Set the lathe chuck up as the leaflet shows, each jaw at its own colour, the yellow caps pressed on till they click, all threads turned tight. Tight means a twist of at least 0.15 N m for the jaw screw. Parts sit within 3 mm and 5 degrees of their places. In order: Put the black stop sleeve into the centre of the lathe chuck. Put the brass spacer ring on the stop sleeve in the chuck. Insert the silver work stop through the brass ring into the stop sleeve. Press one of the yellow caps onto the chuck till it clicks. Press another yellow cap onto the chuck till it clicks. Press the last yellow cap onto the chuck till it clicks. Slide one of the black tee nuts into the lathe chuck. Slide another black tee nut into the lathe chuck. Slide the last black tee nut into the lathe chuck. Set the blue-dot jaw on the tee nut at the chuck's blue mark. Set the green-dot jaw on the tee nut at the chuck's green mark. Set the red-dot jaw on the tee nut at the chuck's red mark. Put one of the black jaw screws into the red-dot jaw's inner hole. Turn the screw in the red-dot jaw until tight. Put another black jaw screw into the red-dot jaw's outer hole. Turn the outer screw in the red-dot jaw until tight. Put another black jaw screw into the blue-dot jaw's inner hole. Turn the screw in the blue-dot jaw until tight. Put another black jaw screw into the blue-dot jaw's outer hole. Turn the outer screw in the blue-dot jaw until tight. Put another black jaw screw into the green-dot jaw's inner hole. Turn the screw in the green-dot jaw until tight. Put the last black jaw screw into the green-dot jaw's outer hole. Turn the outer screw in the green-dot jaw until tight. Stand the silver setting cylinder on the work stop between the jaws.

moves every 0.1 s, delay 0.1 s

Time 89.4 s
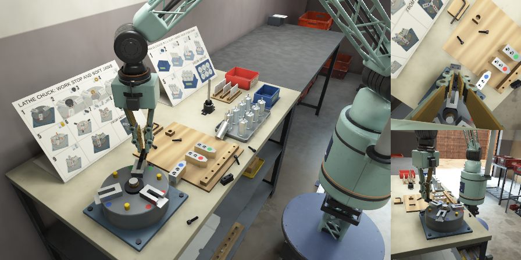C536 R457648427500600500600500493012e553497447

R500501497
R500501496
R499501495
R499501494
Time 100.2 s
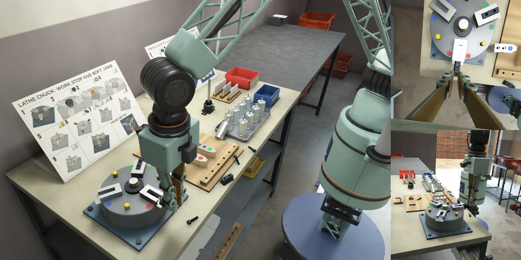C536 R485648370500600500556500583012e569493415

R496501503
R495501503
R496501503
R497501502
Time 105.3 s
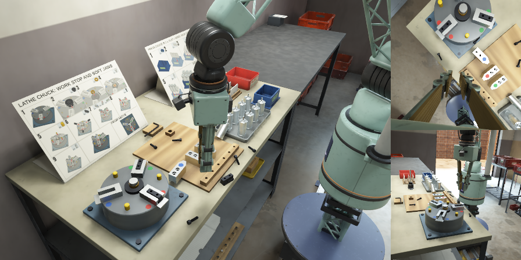C536 R507638398500600500488500599024e586473433

R523523522501479499500
R530526528500470500500
R531529528500469500500
R526530523501474499500
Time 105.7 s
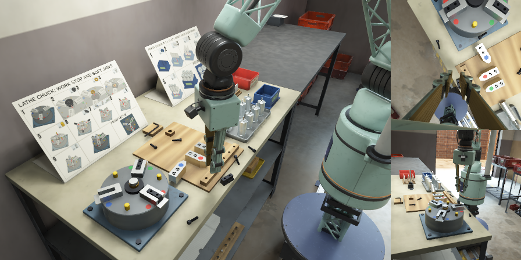C536 R517649407500600500455500590024e585473436

R515526513501485499500
R506520506501494499500
R501510501
hold
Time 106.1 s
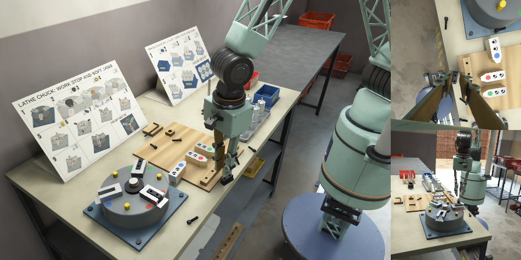C536 R522658412501600501439500579024e582475435

R500499500
hold
hold
hold
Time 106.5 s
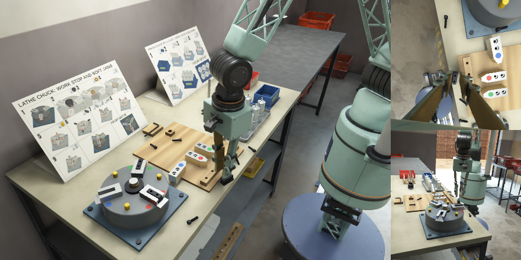C536 R522659412501600501439500579024e582475435

R500508499
R500516499499500501500
R500520499
R500517500
R500513499
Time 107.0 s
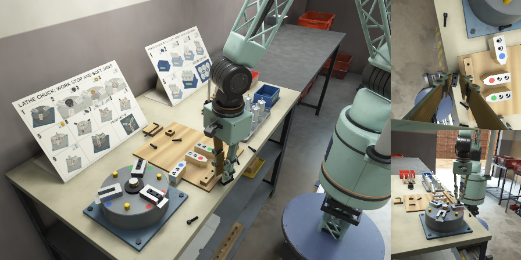C536 R522665412501600501439500579024e577479433

R500511500
hold
R500502500500500500476
hold
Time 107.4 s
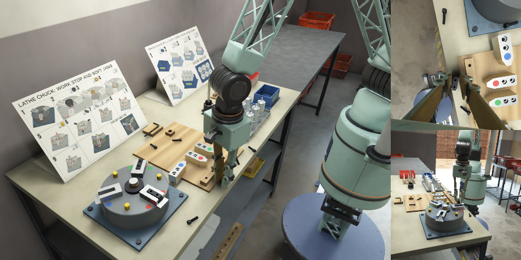C536 R522669412500600500439500579024e575481433

R500500500
hold
hold
hold
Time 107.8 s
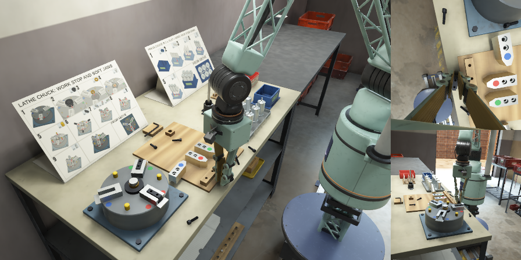C536 R522668412501600500439500579012e575481433

R500498500
R499489500
R497476499
R486463495500501500500
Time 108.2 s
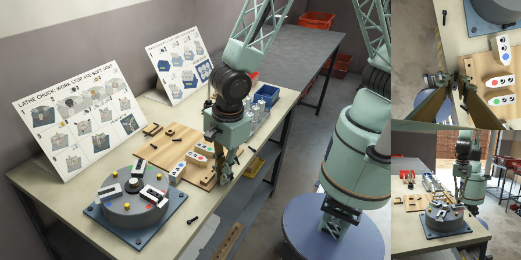C536 R522664412500600500439500579012e578478434

R473454490500502500500
R462452486500503499500
R456454483500503499500
R449461481500503500500
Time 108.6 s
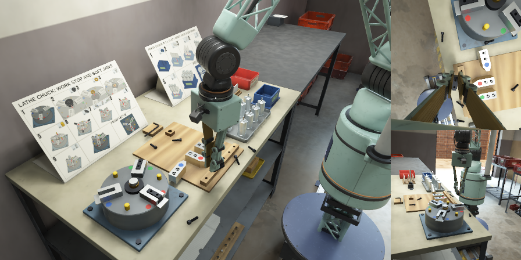C536 R508644406501600500442500582012e583474436

R444470479500504501500
R439483477500504501500
R437494476500503501500
R435502476499503502500
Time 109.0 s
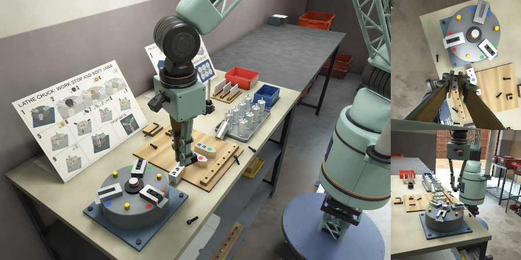C536 R484635397503600501446500584012e572484432

R435502476499503503500
R435502476499503503500
R435502475499504503500
R436503476499504503500
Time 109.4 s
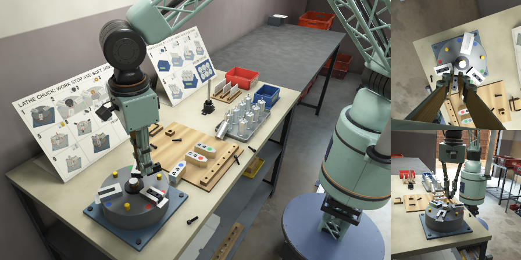C536 R457635388503600501451501587012e555502426

R439503477499503503500
R443503479499502503500
R448503480499502503500
R455503482499502503500
